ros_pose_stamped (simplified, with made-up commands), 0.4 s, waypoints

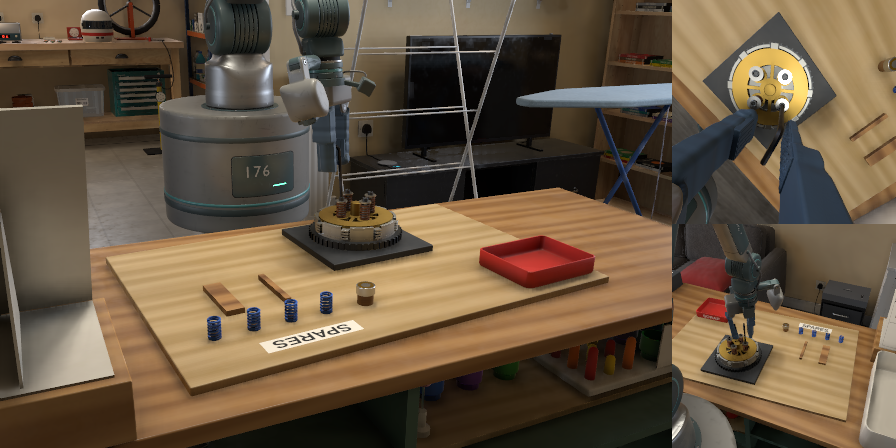R 475 -15 161, 8 3 -100, 57 -82 2, 32. Base. Camera 1462 -563 431, -82 47 -32, 49 87 1
pose: {position: {x: 0.4753, y: -0.0152, z: 0.1612}, orientation: {x: -0.954, y: -0.298, z: -0.041, w: 0.001}}
gripper: {position: 0.0318}
base: {forward: 0.0000, left: 0.0000, turn_left: 0.000}

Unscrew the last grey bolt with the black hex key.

pose: {position: {x: 0.4768, y: -0.0063, z: 0.1610}, orientation: {x: -0.967, y: -0.251, z: -0.045, w: 0.005}}
base: {forward: 0.0000, left: 0.0001, turn_left: 0.000}
